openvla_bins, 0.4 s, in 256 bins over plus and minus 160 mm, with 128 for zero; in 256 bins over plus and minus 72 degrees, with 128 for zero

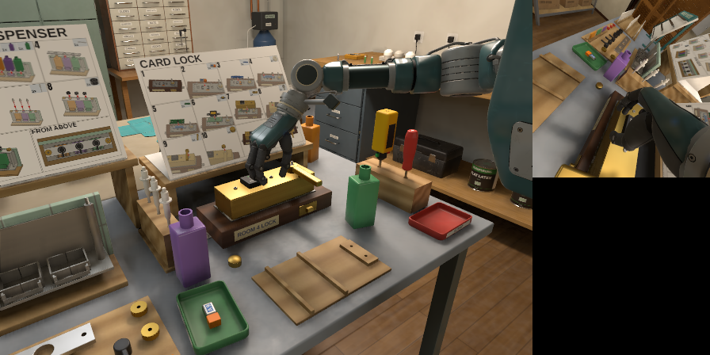R 13 -6 821, 1 90 43, -83 25 -50, 41, tips 15 19 124, 23 75 125, 7 75 125, -10 41 66, -21 39 59. Camera 1288, -1 -90 -44

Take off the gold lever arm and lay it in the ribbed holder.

160 92 177 128 128 128 110 128 128 128 128 128 128 128 128 128 128 128 128 128 128 128
